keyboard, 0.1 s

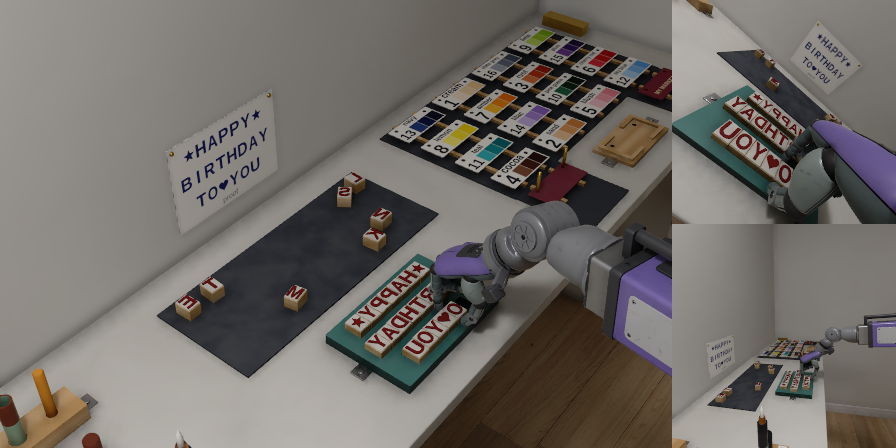R 152 912 901, 0 100 0, -76 0 65, 12, tips 16 25 121, 16 72 123, 7 32 70, -8 28 65, -18 31 57. Base. Camera 1743, -1 64 77, 100 2 0

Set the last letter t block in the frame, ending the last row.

> d1 r1 thumb 0 -1 0 middle 0 0 2 ring 0 0 2 little -1 -1 2
